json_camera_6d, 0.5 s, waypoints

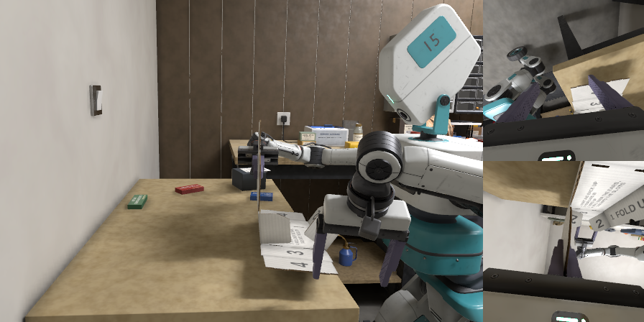R 48 36 1092, -4 38 -92, 100 2 -3, 2. L 200 207 697, 0 82 57, -99 -8 11, 110. Base. Camera 404, 2 -98 -18
{"right": {"position": [0.048, 0.036, 1.092], "rotation": [-0.011, 0.923, 0.384, 0.999, 0.024, -0.029], "gripper": 0.002}, "left": {"position": [0.200, 0.207, 0.697], "rotation": [-0.136, 0.561, -0.817, -0.991, -0.078, 0.111], "gripper": 0.110}, "base": [0.000, 0.000, 0.000]}

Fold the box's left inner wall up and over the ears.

{"right": {"position": [0.047, 0.042, 1.088], "rotation": [-0.018, 0.916, 0.400, 0.999, 0.031, -0.026], "gripper": 0.000}, "left": {"position": [0.202, 0.228, 0.739], "rotation": [-0.044, 0.566, -0.823, -0.999, -0.024, 0.037], "gripper": 0.110}, "base": [0.000, 0.000, 0.000]}
